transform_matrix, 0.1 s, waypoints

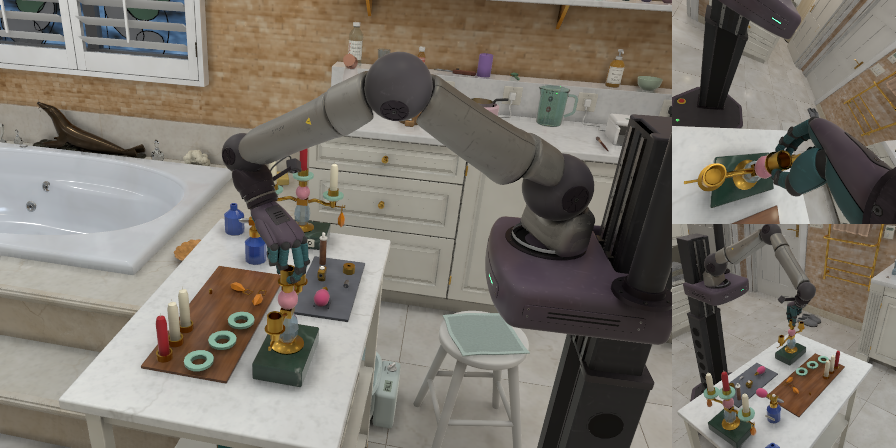R 524 46 1032, 0 -1 -100, -80 60 0, 22, tips 14 27 124, 24 63 125, 6 64 125, -10 40 60, -21 40 54. Base. Camera 311 981 1602, 12 -89 -44, -99 -15 4
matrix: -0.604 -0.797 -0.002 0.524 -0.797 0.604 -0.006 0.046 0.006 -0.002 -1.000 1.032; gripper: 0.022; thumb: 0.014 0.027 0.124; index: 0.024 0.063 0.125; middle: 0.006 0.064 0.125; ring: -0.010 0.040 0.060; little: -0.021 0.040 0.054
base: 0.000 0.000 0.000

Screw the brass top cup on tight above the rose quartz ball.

matrix: -0.992 -0.125 0.001 0.523 -0.125 0.992 -0.003 0.046 -0.001 -0.003 -1.000 1.033; gripper: 0.007; thumb: 0.016 0.041 0.121; index: 0.023 0.057 0.123; middle: 0.006 0.060 0.123; ring: -0.010 0.041 0.058; little: -0.021 0.040 0.052
